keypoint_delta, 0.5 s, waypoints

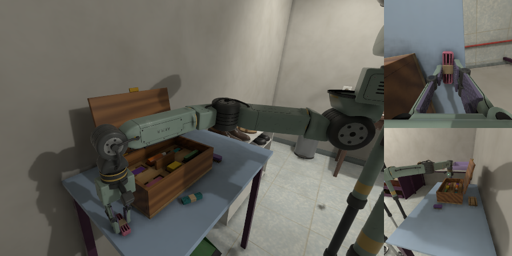R -188 432 382, 0 100 0, -74 0 -68, 22. Base. Camera 456, 1 36 93, 100 -3 0

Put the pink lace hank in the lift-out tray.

R510392517496500487496500520 B500500500
